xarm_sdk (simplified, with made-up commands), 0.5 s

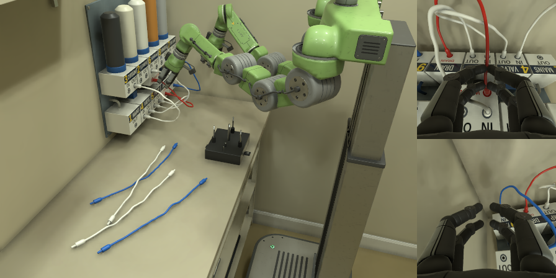R 580 -441 1032, 34 -9 -94, 25 97 0, 11, tips 19 -14 146, 18 14 147, -18 13 146, -18 -13 147. L 695 -179 1017, 49 0 -87, 0 100 0, 0, tips 18 8 144, 18 -7 144, -18 -8 144, -18 8 144. Base. Camera 58 1202 1691, 25 -81 -54, -95 -31 1
right.set_servo_cartesian([579.8, -440.7, 1031.5, -180.0, 20.3, 165.4])
right.set_gripper_position(77)
right.move_thumb(18.7, -13.7, 146.4)
right.move_index(18.4, 13.7, 146.6)
right.move_middle(-18.4, 13.3, 146.4)
right.move_ring(-18.4, -13.3, 146.5)
left.set_servo_cartesian([694.6, -179.4, 1016.9, 179.9, 29.2, -179.8])
left.set_gripper_position(0)
left.move_thumb(18.1, 7.9, 143.9)
left.move_index(18.4, -7.2, 143.6)
left.move_middle(-18.4, -8.4, 143.8)
left.move_ring(-18.4, 7.7, 143.9)
base.move(0.0, 0.0, 0.0)

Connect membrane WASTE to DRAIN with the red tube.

right.set_servo_cartesian([582.9, -440.4, 1029.6, -179.9, 20.2, 165.5])
right.set_gripper_position(80)
right.move_thumb(18.7, -13.0, 146.5)
right.move_index(18.4, 13.6, 146.7)
right.move_middle(-18.4, 13.8, 146.3)
right.move_ring(-18.4, -13.8, 146.7)
left.set_servo_cartesian([700.3, -176.6, 1018.9, 180.1, 29.9, -179.5])
left.move_thumb(18.1, -24.4, 120.2)
left.move_index(18.4, 35.6, 105.9)
left.move_middle(-18.4, 36.3, 105.6)
left.move_ring(-18.4, -37.0, 105.3)
base.move(0.3, 0.2, 0.0)
